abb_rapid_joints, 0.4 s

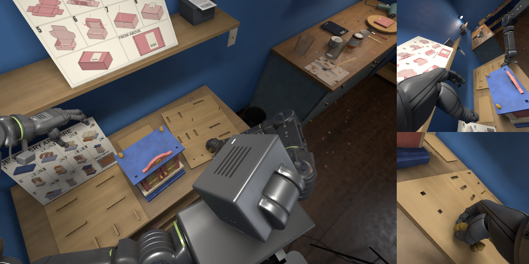R joints 64 46 -119 99 4 -42 99, 457 -194 37, 0 0 -100, 98 17 0, 11, tips 13 26 105, 20 50 105, 6 49 105, -8 34 51, -18 33 46. L joints 127 75 -93 99 127 -78 -25, 452 300 590, 10 -14 -98, -55 82 -17, 66, tips 13 0 105, 20 -78 106, 5 -79 105, -8 -33 55, -18 -33 50. Torso joints 912. Base. Camera 46 138 1069, 46 -27 -85, -46 -89 4
T_ROB_R: MoveAbsJ [63.6,46.1,-118.9,99.3,4.2,-42.0,99.0], vmax, fine, tool0;
T_ROB_R: g_MoveTo 11.0;
T_ROB_R: Set_thumb [13.0,25.9,104.5];
T_ROB_R: Set_index [20.2,49.9,105.2];
T_ROB_R: Set_middle [5.6,49.2,105.4];
T_ROB_R: Set_ring [-8.1,34.1,50.8];
T_ROB_R: Set_little [-17.9,33.1,46.1];
T_ROB_L: MoveAbsJ [126.7,75.3,-93.2,98.7,126.6,-77.8,-25.3], vmax, fine, tool0;
T_ROB_L: g_MoveTo 65.9;
T_ROB_L: Set_thumb [13.0,0.1,104.7];
T_ROB_L: Set_index [20.1,-78.2,105.6];
T_ROB_L: Set_middle [5.2,-78.5,105.1];
T_ROB_L: Set_ring [-8.3,-33.3,55.2];
T_ROB_L: Set_little [-17.5,-32.5,50.3];
Set_torso [912.3];
Set_base [0.0,0.0,0.0];

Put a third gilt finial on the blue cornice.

T_ROB_R: MoveAbsJ [74.6,52.7,-120.2,113.0,14.2,-47.4,91.8], vmax, fine, tool0;
T_ROB_R: g_MoveTo 0.0;
T_ROB_R: Set_thumb [14.0,38.9,100.5];
T_ROB_R: Set_index [19.2,44.4,103.4];
T_ROB_R: Set_middle [5.2,42.2,102.4];
T_ROB_R: Set_ring [-8.1,34.6,48.2];
T_ROB_R: Set_little [-17.4,33.9,42.9];
T_ROB_L: MoveAbsJ [126.7,75.4,-93.2,98.9,126.6,-77.7,-25.4], vmax, fine, tool0;
T_ROB_L: g_MoveTo 66.1;
T_ROB_L: Set_thumb [13.1,-0.1,105.1];
T_ROB_L: Set_index [20.0,-78.4,105.5];
T_ROB_L: Set_middle [5.2,-78.7,105.1];
T_ROB_L: Set_ring [-8.3,-33.4,55.1];
T_ROB_L: Set_little [-17.2,-32.5,50.5];
Set_torso [913.4];
Set_base [0.0,0.2,0.0];
